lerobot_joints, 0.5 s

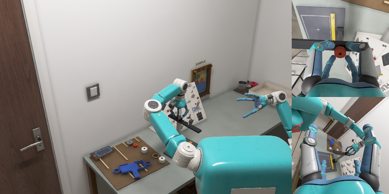R joints 54 33 -2 105 125 -80 58, 391 -106 405, -28 96 -7, 96 28 1, 126, tips 0 -73 123, 72 0 123, 0 72 123, -72 0 123. L joints 101 54 -79 76 -76 95 133, 551 244 254, 2 1 -100, 0 100 1, 40, tips 0 27 123, 27 0 123, 0 -27 123, -27 0 123. Torso joints 366. Base. Camera -1064 450 1253, 88 0 -47, -1 -100 -3
{"right_j1.pos": 53.6, "right_j2.pos": 32.9, "right_j3.pos": -2.0, "right_j4.pos": 104.8, "right_j5.pos": 124.6, "right_j6.pos": -80.0, "right_j7.pos": 57.8, "right_grip.pos": 100, "right_thumb_x.pos": 0.0, "right_thumb_y.pos": -72.5, "right_thumb_z.pos": 123.2, "right_index_x.pos": 72.4, "right_index_y.pos": 0.0, "right_index_z.pos": 123.3, "right_middle_x.pos": 0.0, "right_middle_y.pos": 72.4, "right_middle_z.pos": 123.3, "right_ring_x.pos": -72.4, "right_ring_y.pos": 0.0, "right_ring_z.pos": 123.3, "left_j1.pos": 101.0, "left_j2.pos": 54.4, "left_j3.pos": -78.6, "left_j4.pos": 75.9, "left_j5.pos": -75.8, "left_j6.pos": 95.2, "left_j7.pos": 133.0, "left_grip.pos": 32, "left_thumb_x.pos": 0.0, "left_thumb_y.pos": 26.9, "left_thumb_z.pos": 123.4, "left_index_x.pos": 27.2, "left_index_y.pos": 0.0, "left_index_z.pos": 123.0, "left_middle_x.pos": 0.0, "left_middle_y.pos": -26.8, "left_middle_z.pos": 122.7, "left_ring_x.pos": -27.2, "left_ring_y.pos": 0.0, "left_ring_z.pos": 122.7, "t1.pos": 365.6, "forward.pos": 0.0, "left.pos": 0.0, "turn_left.pos": 0.0}

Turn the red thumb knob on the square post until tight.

{"right_j1.pos": 53.7, "right_j2.pos": 33.0, "right_j3.pos": -1.9, "right_j4.pos": 104.8, "right_j5.pos": 124.6, "right_j6.pos": -80.0, "right_j7.pos": 57.9, "right_grip.pos": 100, "right_thumb_x.pos": 0.0, "right_thumb_y.pos": -72.5, "right_thumb_z.pos": 123.2, "right_index_x.pos": 72.3, "right_index_y.pos": 0.0, "right_index_z.pos": 123.3, "right_middle_x.pos": 0.0, "right_middle_y.pos": 72.3, "right_middle_z.pos": 123.3, "right_ring_x.pos": -72.3, "right_ring_y.pos": 0.0, "right_ring_z.pos": 123.3, "left_j1.pos": 102.1, "left_j2.pos": 54.5, "left_j3.pos": -80.5, "left_j4.pos": 75.7, "left_j5.pos": -74.6, "left_j6.pos": 94.5, "left_j7.pos": 135.8, "left_grip.pos": 28, "left_thumb_x.pos": 0.0, "left_thumb_y.pos": 21.9, "left_thumb_z.pos": 122.4, "left_index_x.pos": 23.2, "left_index_y.pos": 0.0, "left_index_z.pos": 123.0, "left_middle_x.pos": 0.0, "left_middle_y.pos": -23.8, "left_middle_z.pos": 122.7, "left_ring_x.pos": -24.2, "left_ring_y.pos": 0.0, "left_ring_z.pos": 122.7, "t1.pos": 364.9, "forward.pos": -0.1, "left.pos": 0.0, "turn_left.pos": 0.0}
